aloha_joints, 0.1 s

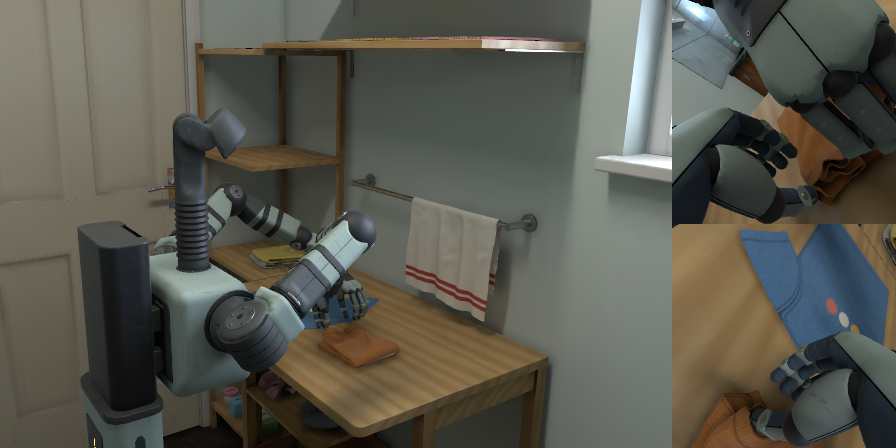R joints 122 -4 61 87 36 -24 -63, 445 112 54, -4 -24 -97, 23 94 -24, 26, tips 12 20 104, 18 59 105, 3 59 105, -10 59 102. L joints 123 31 27 86 -15 -44 -84, 536 114 59, 1 -23 -97, -8 97 -23, 28, tips 12 -19 105, 18 -60 105, 3 -60 105, -11 -60 102. Torso joints 565. Base. Camera -437 -1176 726, 56 79 -25, 82 -58 1
[2.141, 0.536, 0.475, 1.506, -0.268, -0.766, -1.459, 0.34, 0.012, -0.019, 0.105, 0.018, -0.060, 0.105, 0.003, -0.060, 0.105, -0.011, -0.060, 0.102, 2.134, -0.071, 1.069, 1.524, 0.633, -0.417, -1.102, 0.33, 0.012, 0.020, 0.104, 0.018, 0.059, 0.105, 0.003, 0.059, 0.105, -0.010, 0.059, 0.102, 0.565, 0.000, 0.000, 0.000]

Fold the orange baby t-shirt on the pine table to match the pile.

[2.206, 0.493, 0.453, 1.500, -0.220, -0.798, -1.431, 0.40, 0.012, -0.015, 0.105, 0.018, -0.063, 0.105, 0.003, -0.063, 0.105, -0.011, -0.062, 0.102, 2.153, -0.001, 1.108, 1.601, 0.614, -0.364, -1.054, 0.39, 0.012, 0.016, 0.104, 0.018, 0.063, 0.105, 0.003, 0.063, 0.105, -0.010, 0.063, 0.102, 0.565, 0.000, 0.000, 0.000]
